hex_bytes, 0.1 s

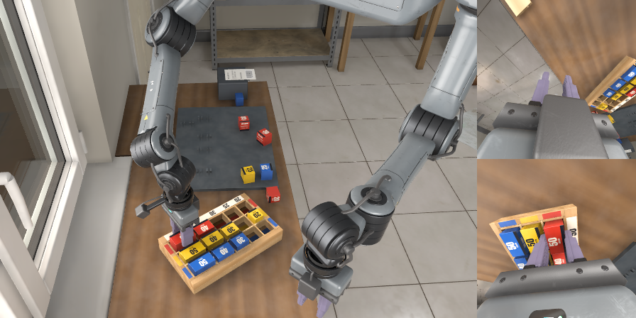R -128 879 705, 0 100 0, -60 -1 80, 33. L 149 742 439, 0 100 0, -78 0 63, 30. Base. Camera 946, 1 66 75, 100 -1 0

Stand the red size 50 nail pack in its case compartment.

80080282B800800800ABF800800800800800800AD7800800800
